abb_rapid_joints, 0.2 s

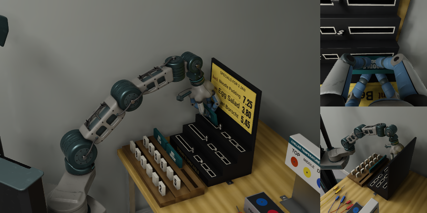R joints -20 53 41 41 -4 75 -37, 708 -245 174, 33 -19 -93, 94 18 30, 20, tips 0 -20 157, 20 0 157, 0 18 157, -18 0 157. Torso joints 538. Base. Camera -805 -851 1101, 76 42 -49, 49 -87 0
MoveAbsJ [-20.5,53.2,41.4,40.9,-4.3,75.3,-37.2], vmax, fine, tool0;
g_MoveTo 19.5;
Set_thumb [0.0,-20.3,156.9];
Set_index [19.7,0.0,157.2];
Set_middle [0.0,18.2,156.6];
Set_ring [-17.7,0.0,156.8];
Set_torso [538.1];
Set_base [0.0,0.0,0.0];

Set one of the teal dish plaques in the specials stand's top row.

MoveAbsJ [-20.2,53.0,42.1,40.9,-4.7,74.2,-37.0], vmax, fine, tool0;
g_MoveTo 4.7;
Set_thumb [0.0,-14.6,153.7];
Set_index [5.7,0.0,150.3];
Set_middle [2.0,8.7,152.1];
Set_ring [-7.8,0.0,152.0];
